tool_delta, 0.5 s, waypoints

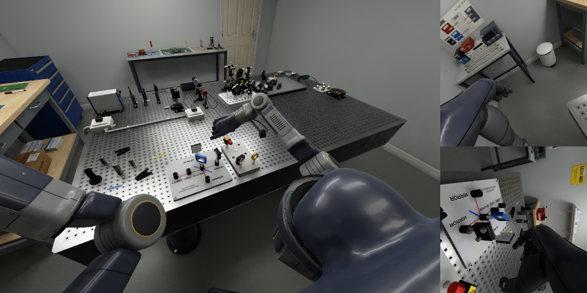R -7 454 581, -37 77 52, -81 0 -59, 37, tips 15 11 124, 15 83 125, 7 43 74, -10 40 65, -22 39 60. L -438 273 78, 2 100 7, 86 -5 50, 96, tips 15 12 123, 21 -106 124, 4 -106 125, -13 -107 122, -28 -104 102. Base. Head -36 42. Camera 607, 0 67 74, 100 0 0

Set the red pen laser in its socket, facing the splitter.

R519435512492501490501t500500500i500500500m500500500r500500501l500500500 L500499500500500500500 B500500500
